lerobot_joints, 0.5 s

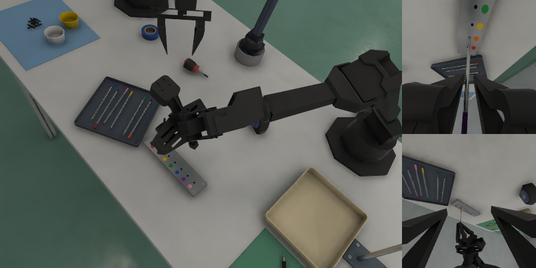R joints 63 2 106 -17 40 28, 307 -72 170, 41 40 -82, -70 71 -1, 66. L joints 35 39 61 35 61 -67, 495 41 113, 0 -62 -79, 100 0 0, 13. Camera 785 295 713, -48 -25 -84, -63 77 14
{"right_j1.pos": 62.8, "right_j2.pos": 1.8, "right_j3.pos": 105.6, "right_j4.pos": -16.7, "right_j5.pos": 40.0, "right_j6.pos": 27.6, "right_grip.pos": 100, "left_j1.pos": 34.9, "left_j2.pos": 39.0, "left_j3.pos": 60.6, "left_j4.pos": 35.1, "left_j5.pos": 61.3, "left_j6.pos": -66.9, "left_grip.pos": 20}

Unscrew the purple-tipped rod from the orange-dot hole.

{"right_j1.pos": 62.8, "right_j2.pos": 1.8, "right_j3.pos": 105.6, "right_j4.pos": -16.7, "right_j5.pos": 40.0, "right_j6.pos": 27.6, "right_grip.pos": 100, "left_j1.pos": 32.2, "left_j2.pos": 51.8, "left_j3.pos": 33.8, "left_j4.pos": 39.4, "left_j5.pos": 87.4, "left_j6.pos": -81.0, "left_grip.pos": 20}
